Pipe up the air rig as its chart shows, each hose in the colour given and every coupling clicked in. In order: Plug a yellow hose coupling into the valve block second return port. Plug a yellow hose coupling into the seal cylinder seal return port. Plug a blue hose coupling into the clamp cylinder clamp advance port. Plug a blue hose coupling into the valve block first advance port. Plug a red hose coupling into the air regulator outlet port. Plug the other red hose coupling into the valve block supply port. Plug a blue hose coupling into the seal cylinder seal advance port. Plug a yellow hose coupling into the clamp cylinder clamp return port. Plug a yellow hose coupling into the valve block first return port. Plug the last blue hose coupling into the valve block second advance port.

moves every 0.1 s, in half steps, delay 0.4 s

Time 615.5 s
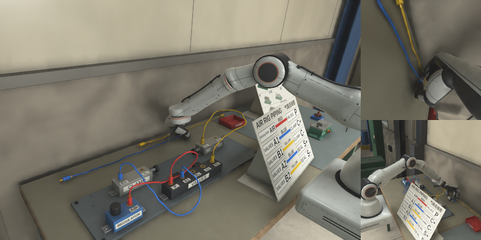C524 R512653545549574545434499575001t524550655i526582657m509562606r486557594l470555585e576541449

Ri503478487r500500496
Rm500500496r500501496l500501497
Rt504522488m500500496r500501496l500501497
Rm498496495l500500497
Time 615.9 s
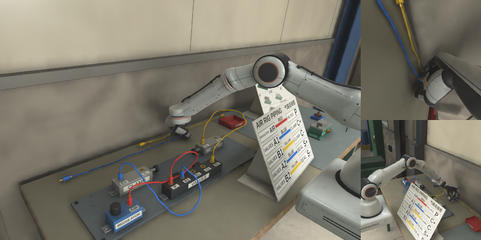C524 R513653545550574545434499575000t524552654i527581656m509562600r486557589l470556580e576541449

hold
hold
Rm500499499
hold
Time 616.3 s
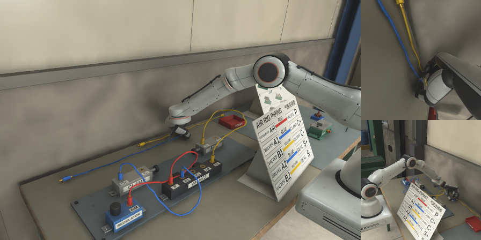C524 R513653545550574545434499575000t523552654i526581656m509562595r486558584l470558576e576541449

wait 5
R511484491496498496500
R516454485493496496500
R519416485492500500500
R521398484490506505500
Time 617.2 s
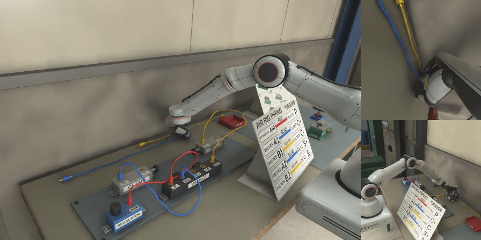C524 R513653545550574545434499575000t523552654i526581656m508558591r486558583l470557574e576541449

R522392485487510505500
R525390485486510506500
R525388488485510508500
R525388490482510508500
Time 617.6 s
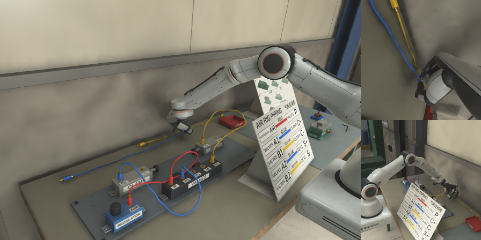C524 R516642542550576542433503574000t524551654i526581656m508558591r486558583l470557574e582528446

R529388492478508509500
R534392493474506511500
R538404494469502515500
R539418496465500517500
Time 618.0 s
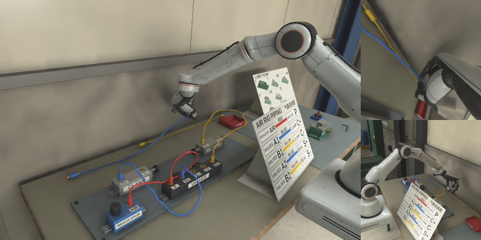C524 R520622539548581533437506577000t524551654i526581656m508558591r486558583l470557574e588516443

R541434497464498516500
R537452498465498517500
R535468500465496520500
R535476500467494521500
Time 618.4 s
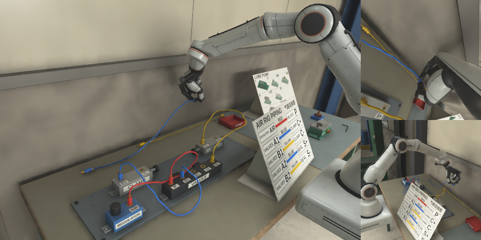C524 R526601536541590517439514578000t524551654i526581656m508558591r486558583l470557574e600505441

R538484500467492521500
R537490501468492523500
R534498501470492524500
R533506500470492527500
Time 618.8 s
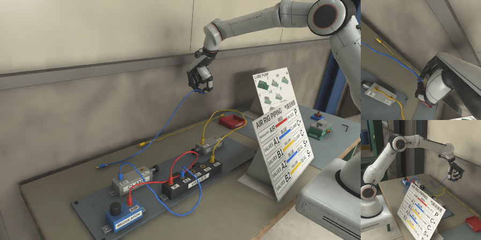C524 R533591535530595495434525571000t524551654i526581656m508558591r486558583l470557574e609501444

R534512501471494528500
R534516501471494528500
R533522500474494528500
R533530500476494529500
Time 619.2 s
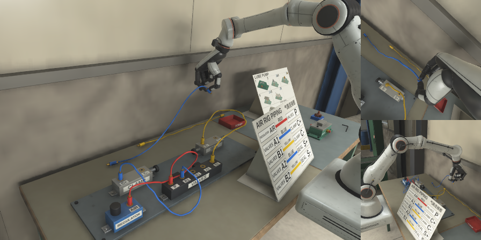C524 R540590534514595473424528559000t524551654i526581656m508558591r486558583l470557574e616502452

R532538497474496531500
R531548496476496532500
R532562494476498532500
R531572493477502531500
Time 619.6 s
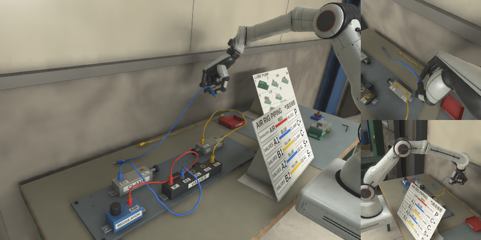C524 R545594533498590456416523550000t524551654i526581656m508558591r486558583l470557574e621506460

R531588490479504529500
R524592489481504526500
R517582491487502518500
R507558495495502509500
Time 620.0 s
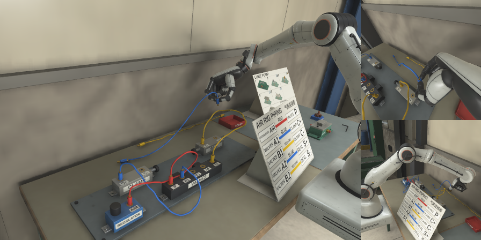C524 R550603532482580442411512544000t524551654i526581656m508558591r486558583l470557574e625512467

R501526499
hold
R500498497
hold
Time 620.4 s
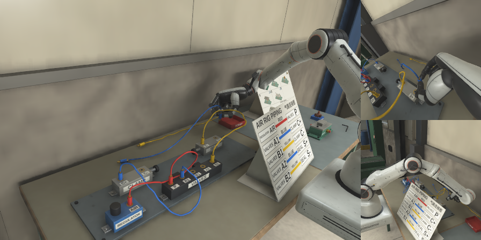C524 R554621530468567433411502545000t524551654i526581656m508558591r486558583l470557574e628525477

hold
hold
hold
R501500496
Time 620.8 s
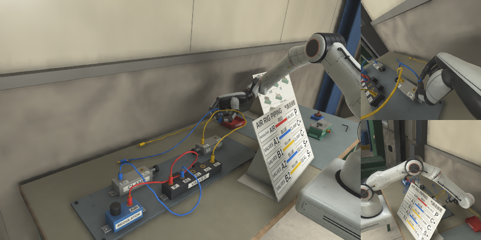C524 R554625530467566433411501545000t524551654i526581656m508558591r486558583l470557574e628527479

hold
R500498497
hold
hold
hold
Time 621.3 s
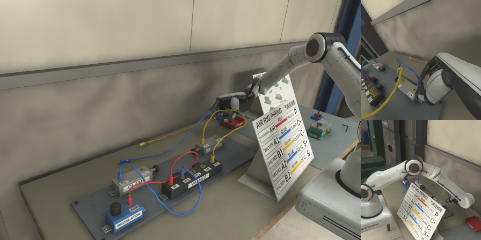C524 R554625530467566433411501545000t524551654i526581656m508558591r486558583l470557574e628526478

R492500479
R484502458499498499500
R479506448497498497500
R480512451497500497500
R486528465496500499500
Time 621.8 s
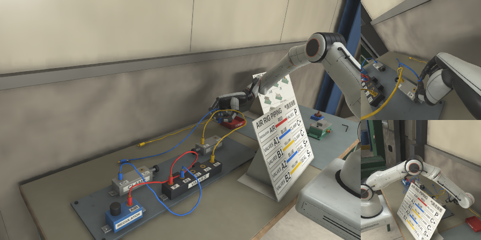C524 R554625530467566433411501545000t524551654i526581656m508558591r486558583l470557574e628526478

R494540483
R498538496
R501528499
R501518499
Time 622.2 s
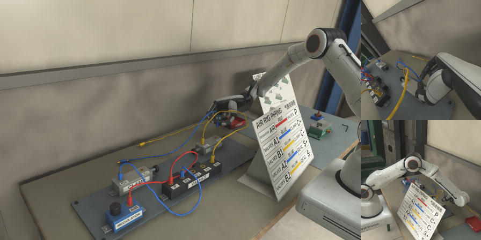C524 R550627520468566432411503545000t524551654i526581656m508558591r486558583l470557574e625522475

R501516499
R501514499
R501512499
R500510497
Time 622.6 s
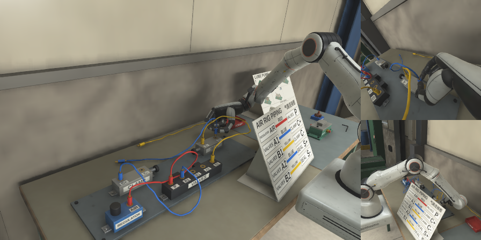C524 R549635518468565431411504545000t524551654i526581656m508558591r486558583l470557574e624527478

hold
hold
hold
hold
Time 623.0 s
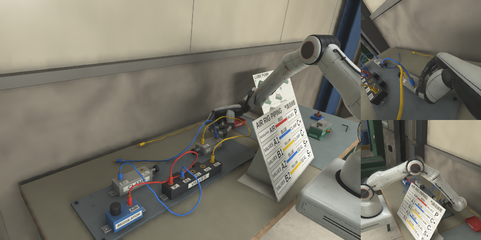C524 R549638518468565431411504545000t525558651i527573652m508557591r486558583l470557574e624529479

hold
hold
hold
hold
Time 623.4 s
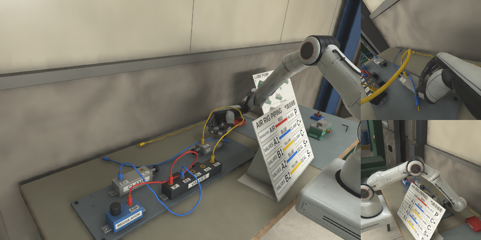C524 R549638518468565431411504545000t525558651i527573652m508557591r486558583l470557574e624529479

hold
hold
hold
hold
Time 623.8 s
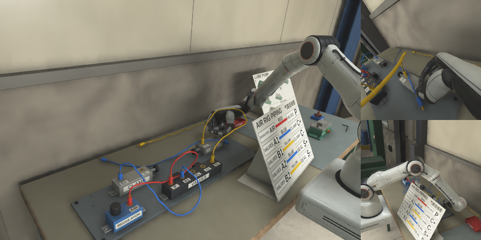C524 R549638518468565431411504545000t525558651i527573652m508557591r486558583l470557574e624529479

hold
hold
hold
hold
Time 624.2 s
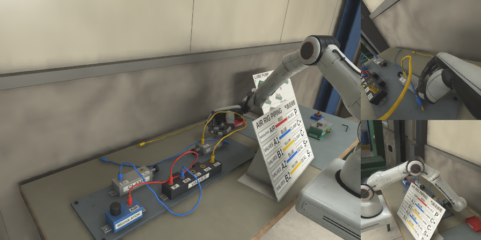C524 R549638518468565431411504545000t525558651i527573652m508557591r486558583l470557574e624529479

hold
hold
hold
R500496489508504497500t500489503i498512504m501504511r500499507l500498510
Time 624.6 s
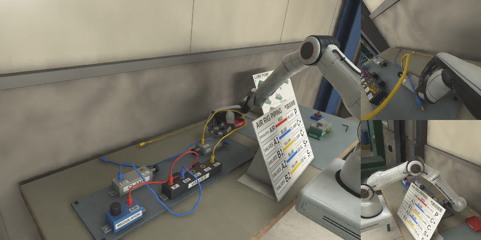C524 R549638518468565431411504545000t525558651i527573652m508557591r486558583l470557574e624529479

R498492482514510494500t499485504i497516505m501503512
R495488471522516491500m501503509
R494490468525520488500m500500503r499500503l501500502
R494494465525520488500t500498500i500502500m500501503r499500503
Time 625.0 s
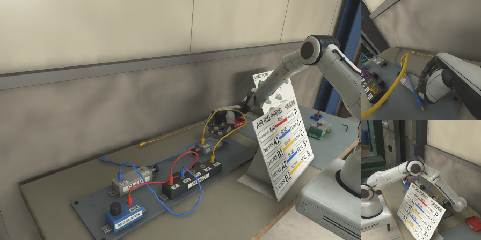C524 R549638518468565431411504545000t525558651i527573652m508558591r486558583l470557575e624529479

R494500465525518488500r500500503
R496508472519514491500
R498512482511508494500m500501501
R500516492506504497500r500500501
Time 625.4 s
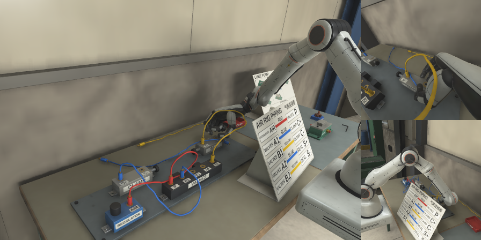C524 R548637514465577446418502557010t524544655i525589657m509560603r486557591l470555584e624515470

R500514497
R503510497t501501500
hold
Rt500502499i500499499
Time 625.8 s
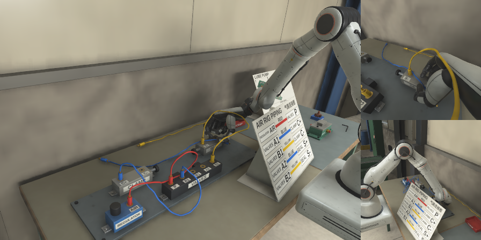C524 R547640509466585459423500564011t524544655i525590657m509562605r486557593l470555584e622506461

Rt500504498i500496498m500500497r500501497l500501498
Rt501506498i501494498m500499495r500500496l501500496
R500498500t500505498r500500496l501501496
Rt499500501i499502502m500500503r500500503l500500503
